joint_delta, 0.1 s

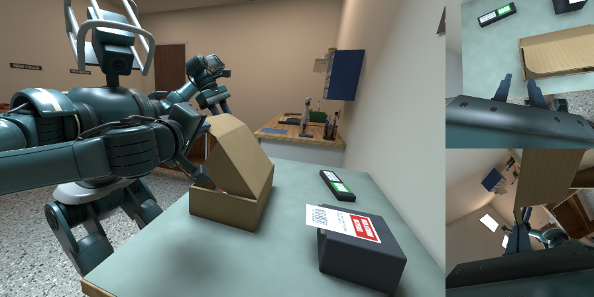R joints 83 60 -77 107 -8 48 37, 425 -78 1070, -7 100 0, -45 -3 -89, 2. L joints 152 42 -114 130 -76 78 62, 376 154 1048, 53 7 -84, -25 -94 -24, 34. Torso joints 274. Base. Camera 662 -469 1153, -41 87 -28, 90 44 4

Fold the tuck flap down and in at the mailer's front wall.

R459502531508479504380498 L492495539428583559304507 B500500500
